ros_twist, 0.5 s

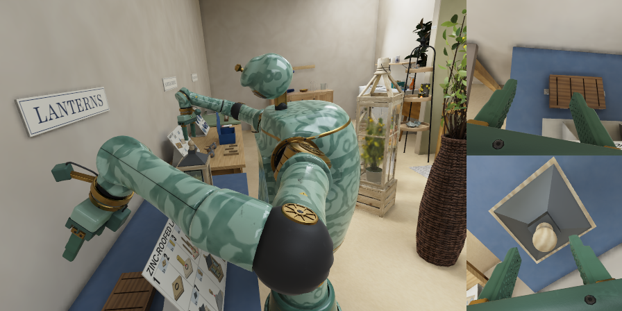R 449 -530 372, 1 1 -100, 41 91 1, 60. L 506 357 402, 64 -10 -77, -17 -98 -1, 65. Base. Camera 184 770 689, 4 -94 -33, -99 0 -10

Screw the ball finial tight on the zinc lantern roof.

right_twist: {linear: {x: -0.001, y: -0.001, z: 0.056}, angular: {x: 0.00, y: 0.00, z: 0.00}}
right_gripper: {position: 0.060}
left_twist: {linear: {x: 0.000, y: 0.000, z: 0.000}, angular: {x: 0.00, y: 0.00, z: 0.00}}
left_gripper: {position: 0.065}
cmd_vel: {linear: {x: 0.000, y: 0.000}, angular: {z: 0.000}}
